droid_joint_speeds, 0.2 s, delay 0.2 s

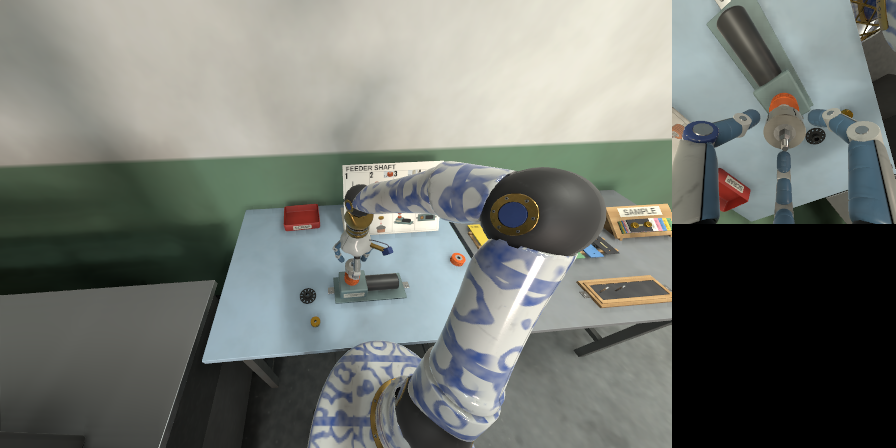R joints 34 22 58 118 -23 52 -87, 426 103 160, -1 1 -100, -56 83 1, 62, tips 0 -39 147, 34 20 146, -34 19 146. Torso joints 537. Base. Camera 21 152 744, 70 1 -71, 1 -100 0

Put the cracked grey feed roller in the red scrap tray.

[0.00, 0.00, 0.00, 0.00, 0.00, 0.00, 0.00, 0.56, 0.000, 0.000, 0.000, 0.000, 0.000, 0.000, 0.000, 0.000, 0.000, 0.000, 0.000, 0.000, 0.00]
